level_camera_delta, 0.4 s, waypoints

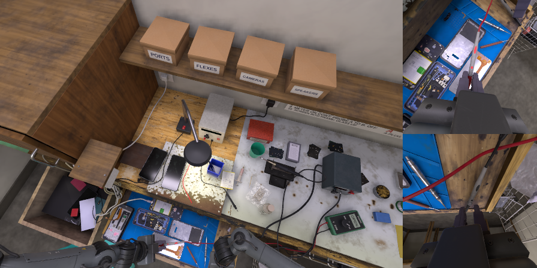R 78 992 -189, -3 90 -43, 100 0 -6, 20. L -170 952 -98, 45 89 5, 14 -2 -99, 11. Base. Head -6 66. Camera 1749, 0 91 41, 100 0 0

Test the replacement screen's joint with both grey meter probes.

R558430506506509497526 L502500500500499501489 B500500500 E501500
